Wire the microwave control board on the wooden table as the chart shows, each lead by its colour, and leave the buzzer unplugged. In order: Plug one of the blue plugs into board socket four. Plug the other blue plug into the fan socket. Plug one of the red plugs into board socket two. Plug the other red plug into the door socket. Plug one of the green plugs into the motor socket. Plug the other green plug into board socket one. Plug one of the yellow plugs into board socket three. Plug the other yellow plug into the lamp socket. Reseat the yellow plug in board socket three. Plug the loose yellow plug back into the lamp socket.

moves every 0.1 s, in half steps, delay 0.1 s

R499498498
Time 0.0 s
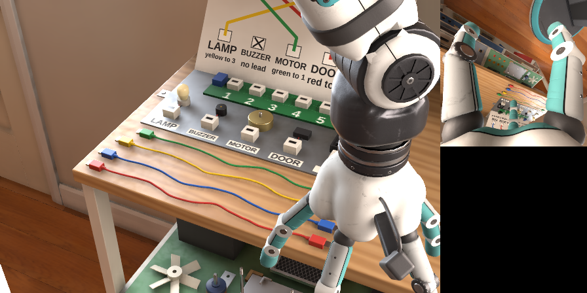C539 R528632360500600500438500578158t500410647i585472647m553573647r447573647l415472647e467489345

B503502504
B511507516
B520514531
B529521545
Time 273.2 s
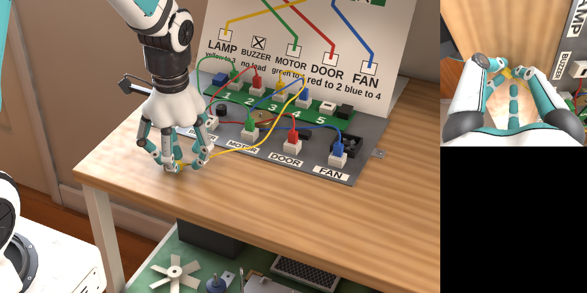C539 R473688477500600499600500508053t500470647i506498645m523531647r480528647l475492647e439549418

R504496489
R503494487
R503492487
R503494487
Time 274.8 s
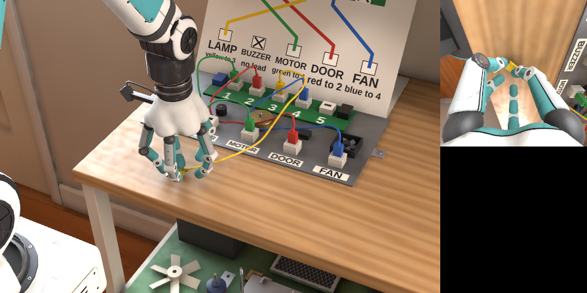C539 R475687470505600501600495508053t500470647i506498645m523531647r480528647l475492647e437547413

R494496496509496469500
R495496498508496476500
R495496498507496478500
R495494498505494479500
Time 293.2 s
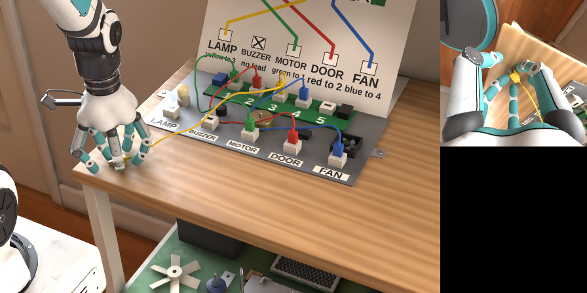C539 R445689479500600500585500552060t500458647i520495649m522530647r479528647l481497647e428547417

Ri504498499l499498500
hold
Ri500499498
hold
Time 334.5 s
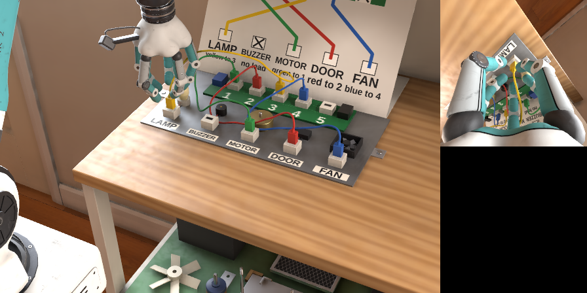C539 R468675514501600501565498576041t500467647i519494647m515521646r485521647l481494647e437556432

R501490497499580503500
R500490496500582500500
R501492497500582500500
R501492497500580500500
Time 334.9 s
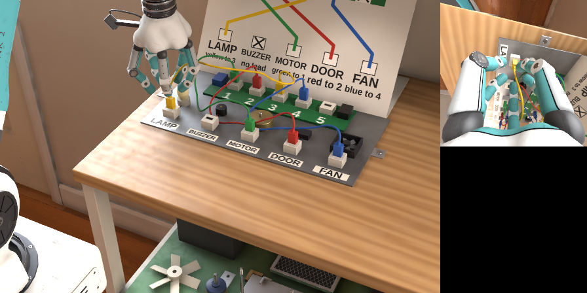C539 R468673514500600500599500517041t500467647i519494647m515521646r485521647l481494647e437557432

R501492497500576500500
R499492498500568500500
R501494497500558500500
R501496497500534500500
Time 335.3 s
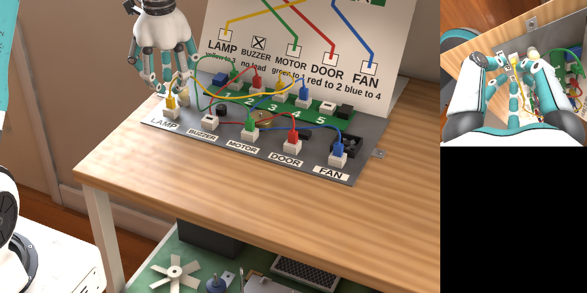C539 R468672514500600500595500470041t500467647i519494647m515521646r485521647l481494647e437556432

hold
hold
hold
hold
R499486498507500496500
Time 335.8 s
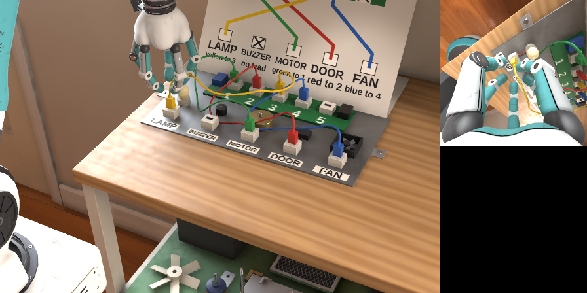C539 R468672514500600499592500461041t500467647i519494647m515521646r485521647l481494647e437556432

R497472499512500494500
R493462499
R491460500
R488460504
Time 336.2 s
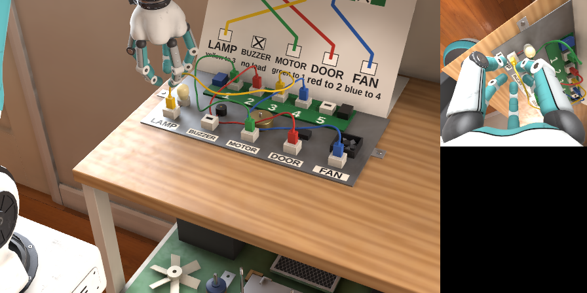C539 R467666514503600505592499461041t500467647i519494647m515521646r485521647l481494647e435553427

R487464502
R491476500
hold
R502498499
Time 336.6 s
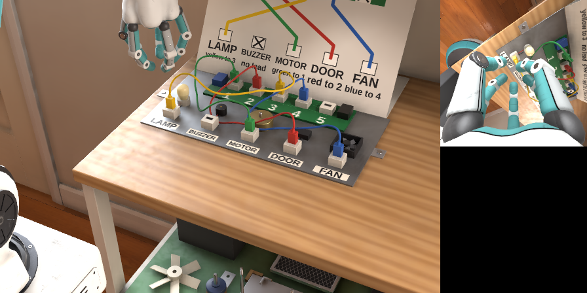C539 R464660515503600505592499461041t500467647i519494647m515521646r485521647l481494647e433551425

hold
hold
hold
R488486486495500503500t500502500i511497500m503504500r497504500l490496500
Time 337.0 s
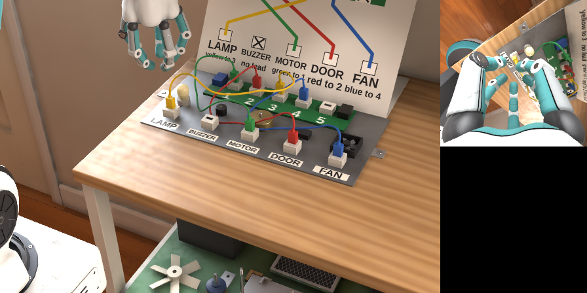C539 R465660515503600505592499461041t500467647i519494647m515521646r485521647l481494647e433551426

R475474472491498505500t500498500i514496500m505507500r495507500l486495500
R468466455493488504500t500494500i516495500m507509500r493509500l484495500
R469464439496474502500t500490500i514495500m508510500r493510500l486496500
R475468425498454501500t500489500i513496500m508510500r493510500l487496500
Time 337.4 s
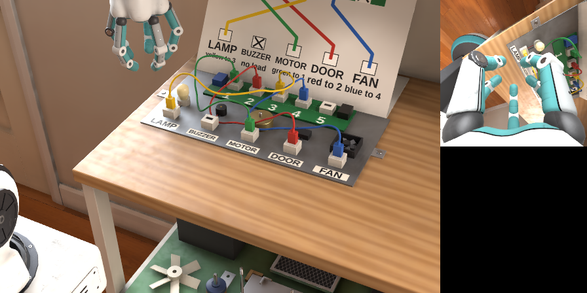C539 R459654508501600500594499467054t500464647i533490647m520528646r480528647l468489647e431549421

R483472417498434501500t500489500i512496500m507510500r493510500l488496500
R493480416498420501500t500489500i512496500m507510500r493510500l488496500
R503486418500414500500t500489500i511496500m507510500r493510500l488496500
R512492422500410500500t500489500i512496500m507510500r493510500l488496500
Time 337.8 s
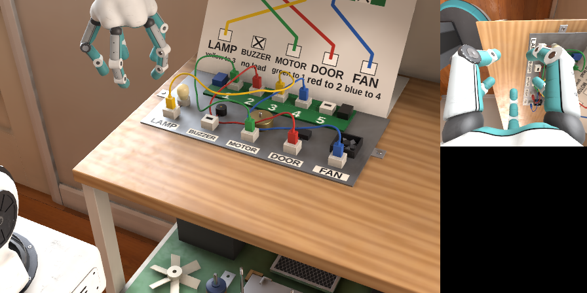C539 R456649490501600500598499519082t500450647i547485647m529539646r471539647l454485647e426543405

R514496430498410501500t500488500i512496500m507510500r493510500l488496500
R515498445498418501500t500489500i511497500m507509500r493509500l489496500
R513500460498428501500
R509500473498446501500
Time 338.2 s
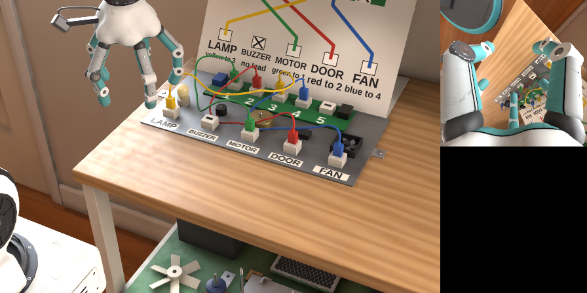C539 R459649476500600501562499579112t500436647i561481647m537551647r463551647l439480647e423540392

R506498486499466498500
R503498492499484498500
hold
hold
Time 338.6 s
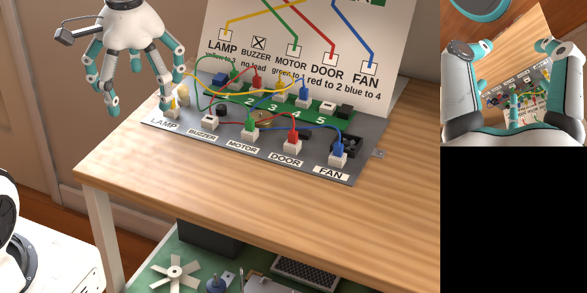C539 R460649474501600500548499588114t500435647i562480647m538552646r462553647l438480647e423540391

hold
hold
hold
hold
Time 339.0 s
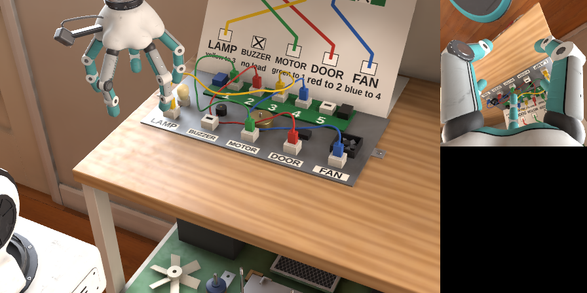C539 R460649474501600500548500588114t500435647i562480647m538552646r462553647l438480647e423540391

hold
hold
hold
hold
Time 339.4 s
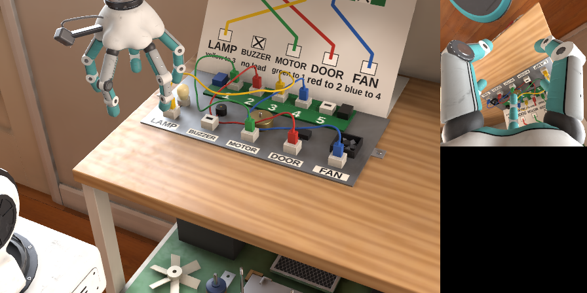C539 R460649474501600500548500588114t500435647i562480647m538552646r462553647l438480647e423540391

done
